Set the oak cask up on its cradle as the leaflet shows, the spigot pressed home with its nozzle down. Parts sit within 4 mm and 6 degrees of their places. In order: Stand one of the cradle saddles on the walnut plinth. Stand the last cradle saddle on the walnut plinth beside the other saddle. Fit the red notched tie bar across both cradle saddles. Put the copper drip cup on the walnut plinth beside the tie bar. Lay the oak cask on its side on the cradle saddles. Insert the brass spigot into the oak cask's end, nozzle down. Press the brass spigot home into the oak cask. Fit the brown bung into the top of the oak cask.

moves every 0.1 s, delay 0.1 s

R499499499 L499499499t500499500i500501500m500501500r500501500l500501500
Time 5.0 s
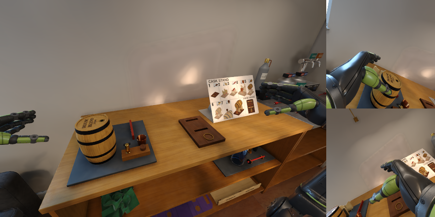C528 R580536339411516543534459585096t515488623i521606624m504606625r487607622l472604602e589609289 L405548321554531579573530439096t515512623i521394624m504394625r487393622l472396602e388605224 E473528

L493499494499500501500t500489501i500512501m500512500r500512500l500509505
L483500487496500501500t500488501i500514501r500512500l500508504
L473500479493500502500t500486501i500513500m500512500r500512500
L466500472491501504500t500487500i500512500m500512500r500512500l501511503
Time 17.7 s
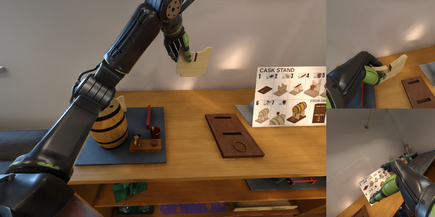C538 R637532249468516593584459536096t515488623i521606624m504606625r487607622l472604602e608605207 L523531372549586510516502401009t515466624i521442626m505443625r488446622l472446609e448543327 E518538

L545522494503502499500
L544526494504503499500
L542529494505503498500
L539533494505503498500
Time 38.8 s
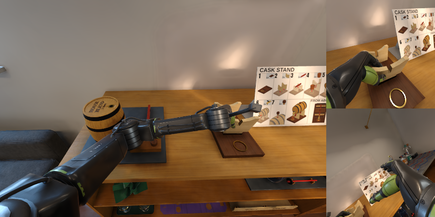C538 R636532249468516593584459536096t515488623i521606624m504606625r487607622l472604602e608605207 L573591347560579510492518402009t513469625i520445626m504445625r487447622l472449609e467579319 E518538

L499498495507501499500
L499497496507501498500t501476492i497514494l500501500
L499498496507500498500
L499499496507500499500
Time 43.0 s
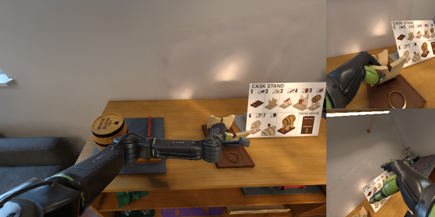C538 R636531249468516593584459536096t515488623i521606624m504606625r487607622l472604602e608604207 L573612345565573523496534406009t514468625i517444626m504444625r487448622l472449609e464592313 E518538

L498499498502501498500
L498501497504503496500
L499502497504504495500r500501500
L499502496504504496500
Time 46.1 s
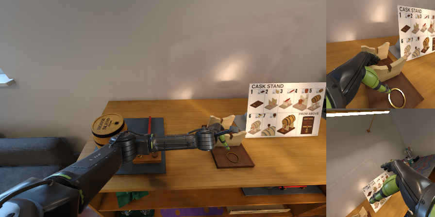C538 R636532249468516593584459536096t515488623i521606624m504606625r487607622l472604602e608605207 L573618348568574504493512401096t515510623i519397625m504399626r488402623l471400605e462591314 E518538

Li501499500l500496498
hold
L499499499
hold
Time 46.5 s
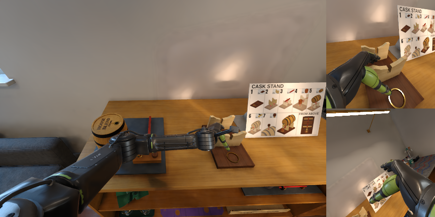C538 R636532249468516593584459536096t515488623i521606624m504606625r487607622l472604602e608605207 L573618348568574504493512401096t515513623i521394624m504394625r488393622l472396602e462591314 E518538

hold
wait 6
L496494499
L493485499
L491478500
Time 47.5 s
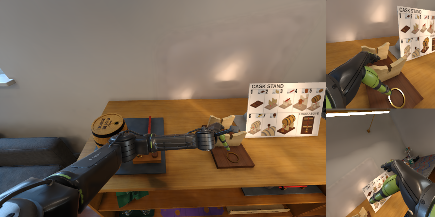C538 R636532249468516593584459536096t515488623i521606624m504606625r487607622l472604602e608605207 L572617348568574504493512401096t515513623i521394624m504394625r488393622l472396602e461591314 E518538

L492476500
L499474506499499501500e504483509
L510472514498498503500
L518468517497498504500
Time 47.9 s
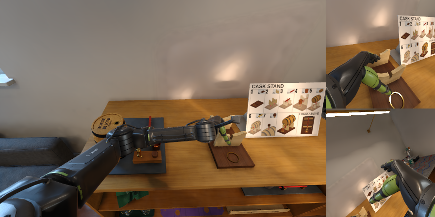C538 R636531249468516593584459536096t515488623i521606624m504606625r487607622l472604602e608604207 L571606350567574504494511401096t515513623i521394624m504394625r488393622l472396602e460586317 E518538

L520463514498498504500
L509461504
L492464490501500499500e495484507
R497498499 L479472483502502496500
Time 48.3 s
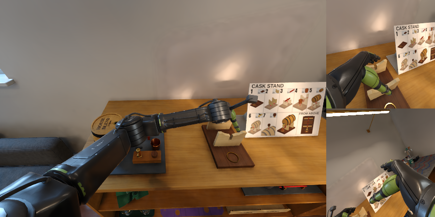C538 R636531249468516593584459536096t515488623i521606624m504606625r487607622l472604602e607604207 L576591353563577504496508400096t515513623i521394624m504394625r488393622l472396602e470575319 E518538

L476482483502503496500
L482490489502503497500
L492495495
hold
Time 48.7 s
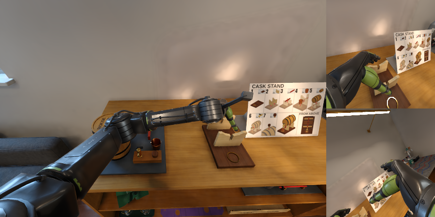C538 R637531249468516593584459536096t515488623i521606624m504606625r487607622l472604602e608604207 L569584348567574504493512401096t515513623i521394624m504394625r488393622l472396602e462574322 E518538

L500499499500500499500
hold
hold
hold
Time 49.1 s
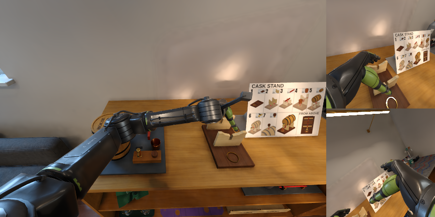C538 R637531249468516593584459536096t515488623i521606624m504606625r487607622l472604602e608604207 L569584348568573504493512401096t515513623i521394624m504394625r488393622l472396602e460575322 E518538

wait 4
L499499499
hold
hold
B500500501
B500498508
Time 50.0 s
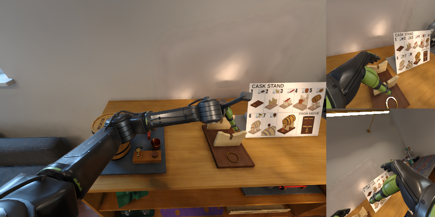C538 R637531249468516593584459536096t515488623i521606624m504606625r487607622l472604602e608604207 L569584348568573504493512401096t515513623i521394624m504394625r488393622l472396602e461575322 E518538

B501493520
B502488535
L501500500 B503484548
B503481559
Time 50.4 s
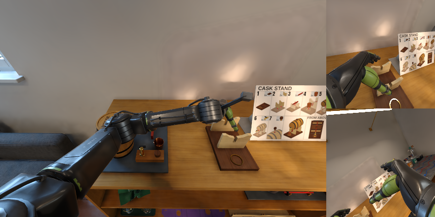C538 R637531249468516593584459536096t515488623i521606624m504606625r487607622l472604602e609604207 L570584348568573504493512401096t515513623i521394624m504394625r488393622l472396602e462575322 E518538

B504478567
B504476571
B504476573
B504477571
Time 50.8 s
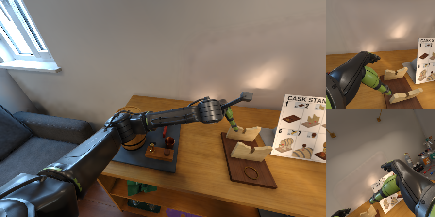C538 R637531249468516593584459536096t515488623i521606624m504606625r487607622l472604602e608604207 L570584348568573504493512401096t515513623i521394624m504394625r488393622l472396602e461575322 E518538

B504478566
B504481558
B503484548
B502488535
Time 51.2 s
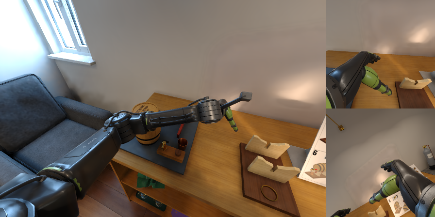C538 R636531249468516593584459536096t515488623i521606624m504606625r487607622l472604602e607604207 L569585348568573504493512401096t515513623i521394624m504394625r488393622l472396602e460575322 E518538

B501493521
hold
hold
hold
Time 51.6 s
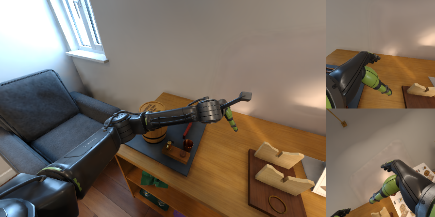C538 R636531249468516593584459536096t515488623i521606624m504606625r487607622l472604602e607604207 L569584348568573504493512401096t515513623i521394624m504394625r488393622l472396602e460575322 E518538

hold
hold
E496501
E476506
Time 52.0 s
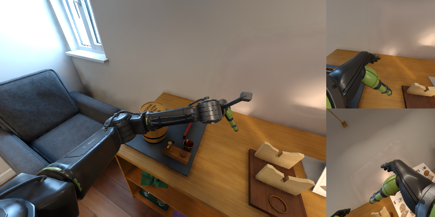C538 R637531249468516593584459536096t515488623i521606624m504606625r487607622l472604602e608604207 L570584348568573504493512401096t515513623i521394624m504394625r488393622l472396602e461575322 E518538

R497498499 E445512
E416519
E402522
E410520
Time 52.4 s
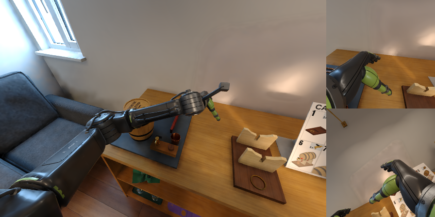C540 R630530275451516586576459551096t515488623i521606624m504606625r487607622l472604602e610603228 L546583360566573516511512401096t515513623i521394624m504394625r488393622l472396602e444574314 E508541

E438514
hold
hold
hold
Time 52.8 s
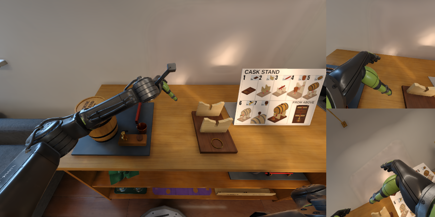C544 R609529314427516566556459572096t515488623i521606624m504606625r487607622l472604602e604602264 L503582369558573536541512410096t515513623i521394624m504394625r488393622l472396602e419572294 E490545

hold
hold
hold
R487504505502497496500t500503501i500497501m500496500r500497500l500498501 L486493496
R474509512504495491500t500512501i500488501m500488500r500488500l500491505 L472487494
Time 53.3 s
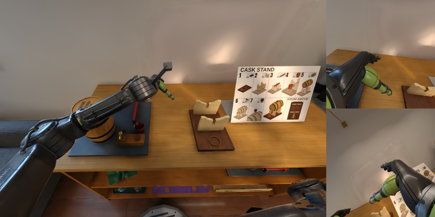C545 R607529316426517565555459573096t515488623i521606624m504606625r487607622l472604602e603602265 L500582369557573536542512410096t515513623i521394624m504394625r488393622l472396602e418572293 E489545

R463513517505493487500m500488500r500488500l500492504 L460483492
R457515519506491485500t500512500i500489500m500488500r500489500l501493504 L454480490e464490486
R456517520506490485500t500511500i500489500m500488500r500488500l501489503 L452478490e463487484
R456518519506490485500t500513500i500488500m500488500r500488500l500489502 L453477490e465488482
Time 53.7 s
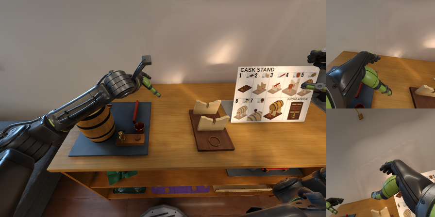C545 R591535324423527558536444574073t515503624i521591626m504591625r488592622l473593608e597607267 L483574366557573537542512410096t515513623i521394624m504394625r488393622l472396602e406570289 E489545

R457518518506490484500t500513500i500489500m500488500r500488500l500485501 L454478490e467489480
R457517517506491484500t500511500i500489500m500489500r500489500 L453479490e467489477
R457518517506491485500t500505500i500497500m500498500r500494500l500496500 L452479490
R456518516506490485500t502524495i500487498m500494499r500496500l500498500 L452478490
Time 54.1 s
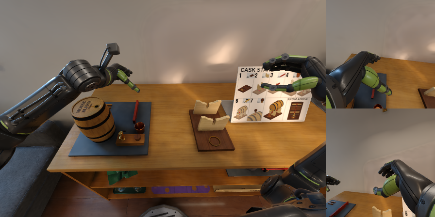C545 R572544332423540549510432572043t515518625i521576626m504576625r488576622l473577609e590611270 L463565362557573537542512410096t515513623i521394624m504394625r488393622l472396602e391565280 E489545

R456519516506490485500t500505499i500495499m500498499 L453478490
R457519516506491485500t502522494i500486497m500490498e488503508 L453478490
R457519515506491485500t499490502i500505501m500500501e489501510 L453479490
R457519514506491484500m500502501e491500510 L454479490
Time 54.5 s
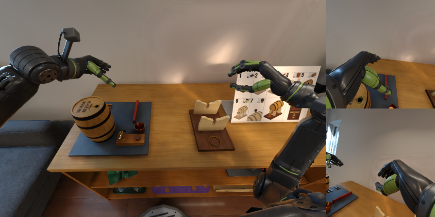C545 R553553340427554542483426565017t516536621i521564624m504570624r488574622l473576609e585612272 L442556358557573537542512410096t515513623i521394624m504394625r488393622l472396602e380560269 E489545

R457520514506491484500 L462482492
R457520514506490485500i500502500 L472486494
R458521514506490485500 L485493496
R458521514506491485500t500499500
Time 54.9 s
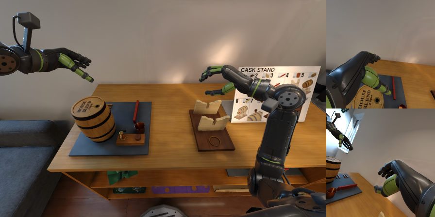C545 R534563346435566537457428554037t515521624i521573625m504573625r488574622l473576609e582612277 L428549355557573537542512410096t515513623i521394624m504394625r488393622l472396602e374557260 E489545

R458521514506491485500
R457521513506491485500e486494519 L501499499
R457522513506491485500e483494520
R457522512506491485500e483493520
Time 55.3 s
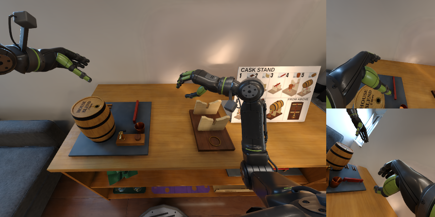C545 R515573352447577535434436540038t515521624i521573625m504573625r488574622l473576609e578610284 L427549355557573537542512410096t515513623i521394624m504394625r488393622l472396602e373556259 E489545

R457523512506491485500e482492520
R457523512506491485500e479491520
R457524512506491485500
R457524512506491485500
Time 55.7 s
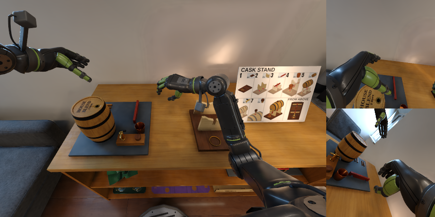C545 R496584357460585536416451523038t515521624i521573625m504573625r488574622l473576609e570606292 L427549355557573537542512410096t515513623i521394624m504394625r488393622l472396602e374556259 E489545

R458525512506491485500
R458526512506491485500
R458526512506491485500
R458527512506491485500e476478520
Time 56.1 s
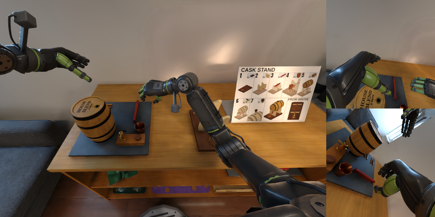C545 R478596362475589539405471506038t515521624i521573625m504573625r488574622l473576609e559601300 L427549355557573537542512410096t515513623i521394624m504394625r488393622l472396602e374556259 E489545

R460528512506491485500e481471523
R465528513505492485500e476474519
R475524511504493488500
R484518508504494491500
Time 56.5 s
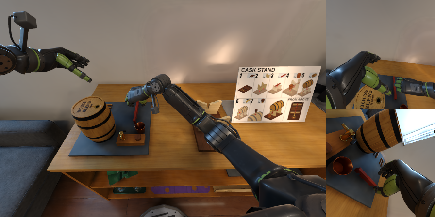C545 R461608368491589544401494491038t515521624i521573625m504573625r488574622l473576609e549591309 L427550354557573537542512410096t515513623i521394624m504394625r488393622l472396602e374556258 E489545

R493509505
R499502501
R502499499500500500500
hold
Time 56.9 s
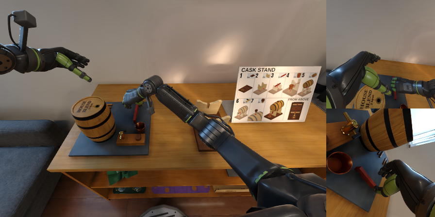C545 R458612370494588546401500487038t515521624i521573625m504573625r488574622l473576609e543588310 L427549354557573537542512410096t515513623i521394624m504394625r488393622l472396602e374556259 E489545

hold
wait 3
R502498499 L503499499
R502497499
R502498499
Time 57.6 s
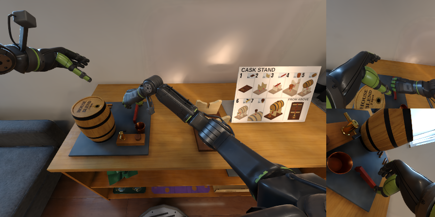C545 R458612370494588546401500487038t515521624i521573625m504573625r488574622l473576609e543588310 L428549355557573537542512410096t515513623i521394624m504394625r488393622l472396602e374556259 E489545

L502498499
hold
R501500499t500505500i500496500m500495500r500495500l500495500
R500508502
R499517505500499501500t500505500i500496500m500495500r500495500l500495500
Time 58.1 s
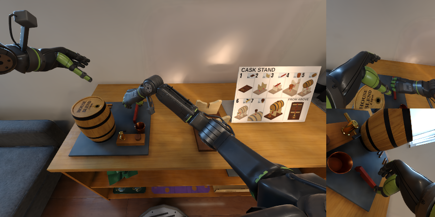C545 R459612370494588546401500487036t515522624i521572625m504572625r488573622l473574609e543588310 L428549355557573537542512410096t515513623i521394624m504394625r488393622l472396602e374556259 E489545

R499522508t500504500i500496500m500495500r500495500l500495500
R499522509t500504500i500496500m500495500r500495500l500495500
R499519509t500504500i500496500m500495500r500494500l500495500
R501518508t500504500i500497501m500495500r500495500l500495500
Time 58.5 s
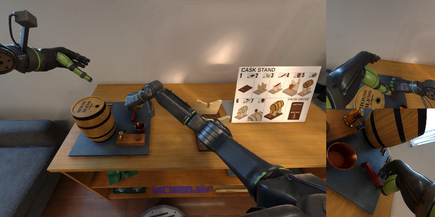C545 R457620373493588546401499486023t515528624i521565625m504565625r488565622l472567609e541589309 L428549355557573537542512410096t515513623i521394624m504394625r488393622l472396602e374556259 E489545

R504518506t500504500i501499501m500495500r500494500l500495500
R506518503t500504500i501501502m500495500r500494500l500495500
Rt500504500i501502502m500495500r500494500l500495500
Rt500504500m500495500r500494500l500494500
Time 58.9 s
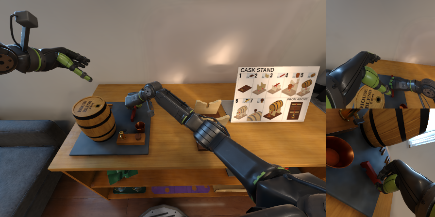C544 R456621376491588547401497486010t515533624i520556623m504559625r488558622l472561609e539589311 L428549355557573537542512410096t515513623i521394624m504394625r488393622l472396602e374556261 E489545

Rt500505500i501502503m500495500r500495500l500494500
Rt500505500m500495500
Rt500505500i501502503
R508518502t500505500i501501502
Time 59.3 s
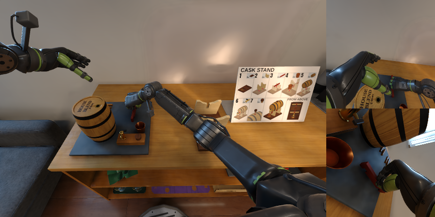C544 R455621376490588547401497486000t515538624i520553623m504553626r488552622l472554609e539589311 L428549355557573537542512410096t515513623i521394624m504394625r488393622l472396602e374556261 E489545

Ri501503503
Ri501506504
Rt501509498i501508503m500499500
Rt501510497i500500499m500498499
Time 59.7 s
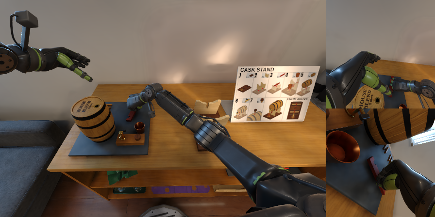C545 R457626376493589546401500486000t515540625i521551625m504550625r488551622l472553609e538589309 L428549355557573537542512410096t515513623i521394624m504394625r488393622l472396602e374556260 E489545

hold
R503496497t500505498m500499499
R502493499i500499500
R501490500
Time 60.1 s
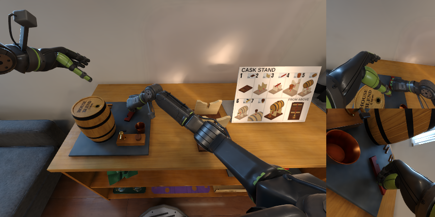C545 R457625375493588546401500486000t515543624i521553625m504550625r488551622l472553609e540590309 L428549354557573537542512410096t515513623i521394624m504394625r488393622l472396602e374556259 E489545

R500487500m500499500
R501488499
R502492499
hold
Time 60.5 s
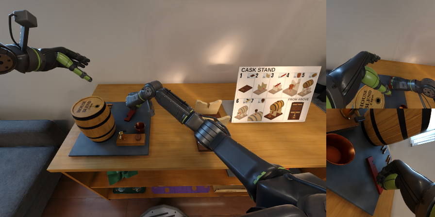C545 R457621375493588546401500486000t515543624i521554625m504550625r488551622l472553609e540588309 L428549355557573537542512410096t515513623i521394624m504394625r488393622l472396602e374556259 E489545

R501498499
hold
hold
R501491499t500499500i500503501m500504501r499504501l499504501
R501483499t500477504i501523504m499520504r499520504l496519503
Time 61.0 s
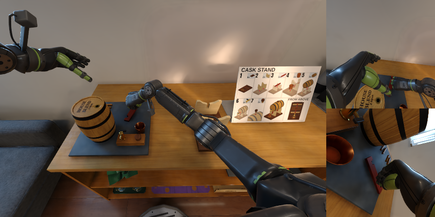C545 R457620376493588546401500486000t515543624i521554625m504550625r488551622l472553609e540588310 L428549354557573537542512410096t515513623i521394624m504394625r488393622l472396602e374556259 E489545

R501480499t500454501i501542501m499547502r499543503l497541497
R501484498t501451497i499544496m500548498r500544499l501537495
R501490499i499528495m501531496r502528497l503528491
Rm501513497r501516496l503514494
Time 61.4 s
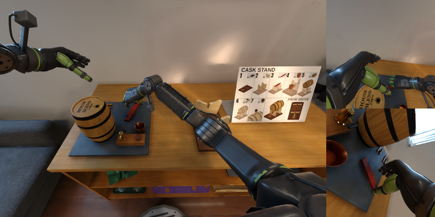C545 R457614375493588546401500486076t515503626i522593627m503593628r486591626l469591609e540585311 L428549354557573537542512410096t515513623i521394624m504394625r488393622l472396602e374556259 E489545

hold
hold
hold
B500499500
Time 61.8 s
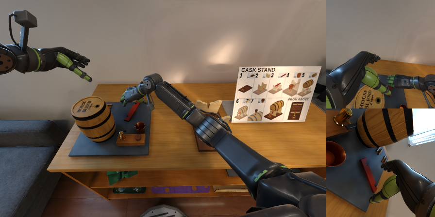C545 R457613376493588546401500486096t516488623i521605624m504606626r487607622l472603603e540585311 L428549354557573537542512410096t515513623i521394624m504394625r488393622l472396602e374556259 E489545

B496493500
B490481500
B483467500
R508496497 B477457500
